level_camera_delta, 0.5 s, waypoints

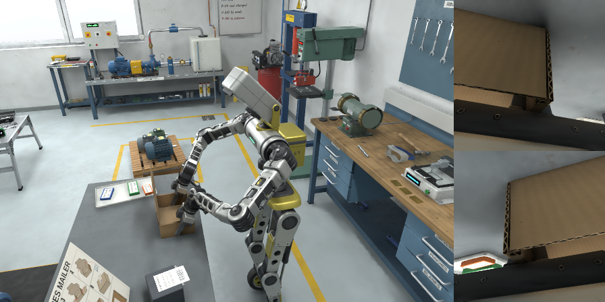R -309 979 1346, -48 87 -12, 24 0 -97, 10. L -252 980 1123, -48 87 -11, 22 0 -97, 10. Base. Camera 1007, -1 46 89, 100 3 0

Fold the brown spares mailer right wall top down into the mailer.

R490495541500502500499 L493494540500496501498 B500500500
